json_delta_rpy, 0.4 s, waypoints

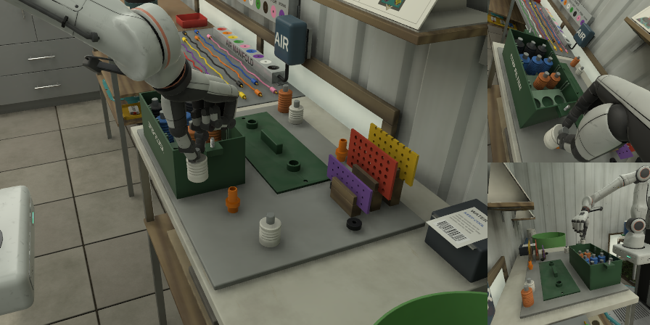R 508 -5 168, 6 5 -100, 71 70 8, 0, tips 21 50 176, 23 81 177, 9 62 92, -14 58 81, -30 58 74. Base. Camera 321 -763 612, 30 80 -52, 94 -35 0

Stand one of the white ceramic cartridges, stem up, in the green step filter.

{"arm": {"position": {"x": 7.9, "y": 57.0, "z": 57.9}, "rotation": {"roll": -0.2, "pitch": 0.4, "yaw": -4.3}, "thumb": {"thumb_x": 1.8, "thumb_y": 11.9, "thumb_z": -3.5}, "index": {"index_x": 1.4, "index_y": -9.2, "index_z": -3.1}, "middle": {"middle_x": 0.0, "middle_y": 2.3, "middle_z": -3.2}, "ring": {"ring_x": -0.7, "ring_y": 1.8, "ring_z": -1.2}, "little": {"little_x": -0.3, "little_y": 1.4, "little_z": -1.8}}, "base": {"forward": -0.1, "left": 0.0, "turn_left": 0.0}}
